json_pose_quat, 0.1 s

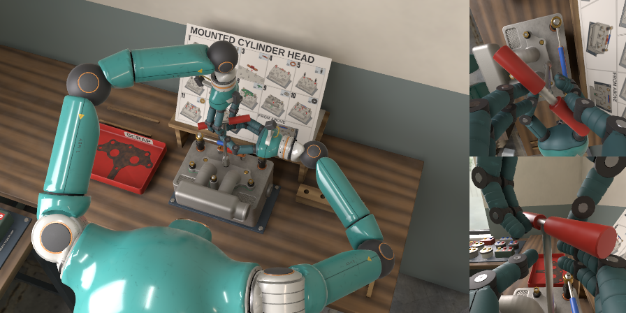R 479 -1 296, 6 100 1, 100 -6 0, 22, tips 0 -20 146, 12 19 147, -12 19 146. L 478 0 338, 0 0 -100, 94 -34 0, 39, tips 0 29 146, 12 -28 147, -12 -26 147. Base. Camera -427 -299 1531, 55 17 -82, 27 -96 -2
{"right": {"position": [0.479, -0.001, 0.296], "rotation": [0.486, -0.512, -0.484, -0.517], "gripper": 0.022, "thumb": [0.000, -0.020, 0.146], "index": [0.012, 0.019, 0.147], "middle": [-0.012, 0.019, 0.146]}, "left": {"position": [0.478, 0.000, 0.338], "rotation": [0.001, 0.819, 0.573, 0.000], "gripper": 0.039, "thumb": [0.000, 0.029, 0.146], "index": [0.012, -0.028, 0.147], "middle": [-0.012, -0.026, 0.147]}, "base": [0.000, 0.000, 0.000]}

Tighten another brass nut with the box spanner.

{"right": {"position": [0.479, -0.002, 0.296], "middle": [-0.012, 0.020, 0.147]}, "left": {"position": [0.476, 0.002, 0.339], "rotation": [0.001, 0.939, 0.345, 0.001], "gripper": 0.026, "thumb": [0.000, 0.027, 0.145], "index": [0.012, -0.026, 0.147]}}
